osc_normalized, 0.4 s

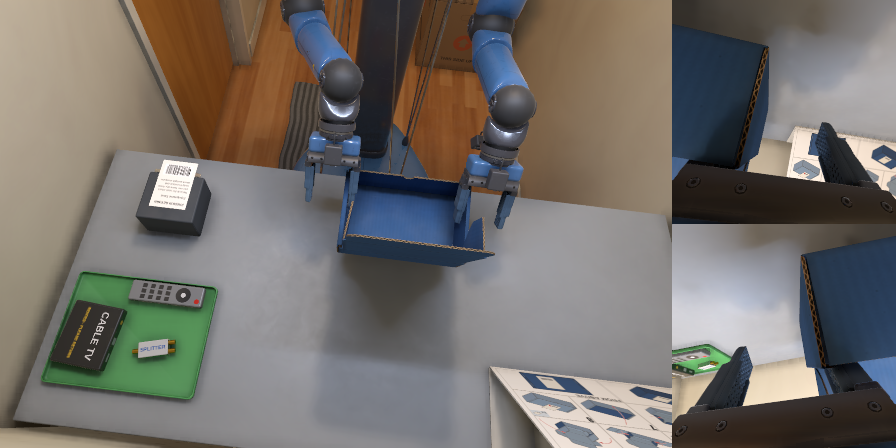R 516 -95 131, 65 2 -76, 0 100 2, 75. L 520 206 123, 63 -1 -78, 1 100 -1, 74. Base. Camera 923 -73 896, -41 0 -91, -11 99 5

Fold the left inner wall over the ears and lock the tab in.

[0.027, 0.105, 0.016, 0.029, 0.013, -0.003, -0.06, 0.066, -0.275, -0.005, -0.008, 0.061, -0.037, 0.36, 0.002, 0.000, 0.000]
